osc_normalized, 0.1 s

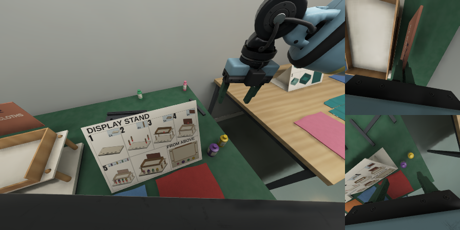R 456 -192 1129, 0 0 -100, 0 -100 0, 76. L 416 676 1073, 1 -1 -100, 94 34 0, 3. Base. Camera 161 2 1372, 67 1 -74, 2 -100 0

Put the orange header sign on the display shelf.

[0.000, 0.000, 0.000, 0.000, 0.000, 0.000, -0.37, -0.002, 0.004, 0.001, 0.000, 0.000, 0.000, 0.99, 0.000, 0.000, 0.000]
